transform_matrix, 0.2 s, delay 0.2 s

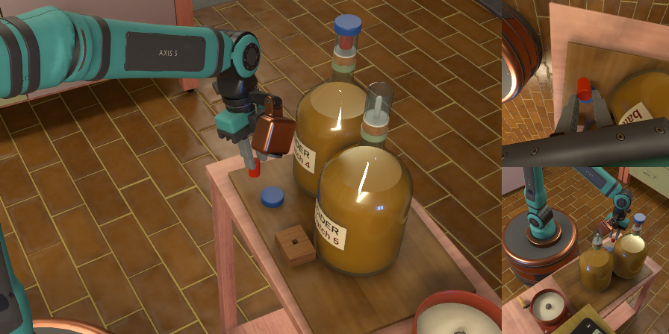R 618 6 88, 2 -26 -97, 100 8 0, 22. Camera 9 -686 975, 46 54 -70, 75 -66 -1
matrix: -0.082 0.996 0.022 0.618 0.963 0.085 -0.257 0.006 -0.258 0.000 -0.966 0.088; gripper: 0.022

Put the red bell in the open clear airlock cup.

matrix: -0.053 0.998 0.014 0.623 0.959 0.055 -0.277 -0.045 -0.277 -0.002 -0.961 0.193; gripper: 0.019
